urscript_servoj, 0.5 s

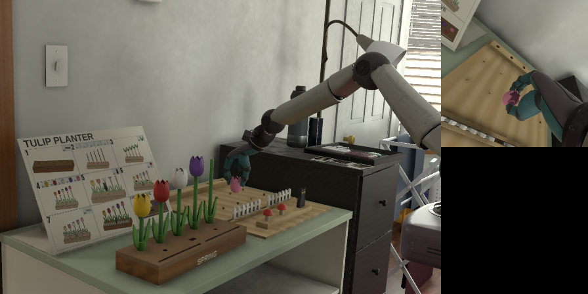R joints 16 54 11 65 -3 24 -11, 755 -87 95, 0 0 -100, 100 1 0, 29, tips 15 24 124, 24 69 125, 6 68 125, -10 42 56, -22 42 51. Torso joints 614. Base. Camera -197 1248 495, 60 -78 -17, -79 -61 5
servoj([0.2851, 0.9511, 0.2005, 1.1418, -0.0502, 0.4200, -0.1964])
rq_move(177)
set_thumb([0.015, 0.024, 0.124])
set_index([0.024, 0.069, 0.125])
set_middle([0.006, 0.068, 0.125])
set_ring([-0.010, 0.042, 0.056])
set_little([-0.022, 0.042, 0.051])
set_torso([0.614])
set_base([0.000, 0.000, 0.0000])

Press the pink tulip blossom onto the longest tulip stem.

servoj([0.0831, 0.6977, 0.1126, 1.3251, -0.0622, 0.4733, -0.0069])
rq_move(217)
set_thumb([0.017, 0.047, 0.117])
set_index([0.022, 0.056, 0.122])
set_middle([0.006, 0.057, 0.121])
set_ring([-0.011, 0.043, 0.056])
set_little([-0.021, 0.041, 0.052])
set_base([0.000, 0.000, -0.0001])
